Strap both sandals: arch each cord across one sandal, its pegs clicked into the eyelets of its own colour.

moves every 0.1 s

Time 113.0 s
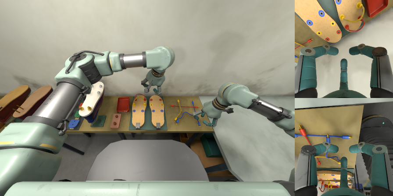C549 R582632323490599504445498417029t500477633i519511633m481512633e637576270 L510599359489593535401489500029t500522633i519488632m481489633e447549326 E500549

R507533495496505490500 L505496500502519504500
R504525497497504493500 L504494501502515503500
R501513499 L502496500
hold
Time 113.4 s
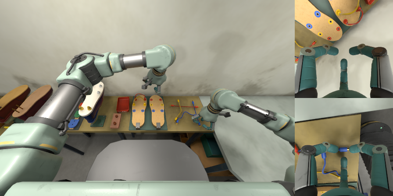C549 R585641322499600500440500420029t500477633i519511633m481512633e635580272 L512597360492592539403484519029t500522633i519488632m481489633e447550326 E500549

R499499499500500499500
hold
hold
hold
hold
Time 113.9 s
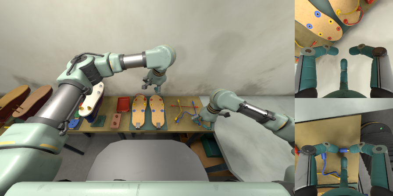C549 R585641322500600500440500420029t500477633i519511633m481512633e635581273 L512597359493592539403484519029t500522633i519488632m481489633e447550326 E500549

R500509499
R500517499500501500500
R500516498
R500507499
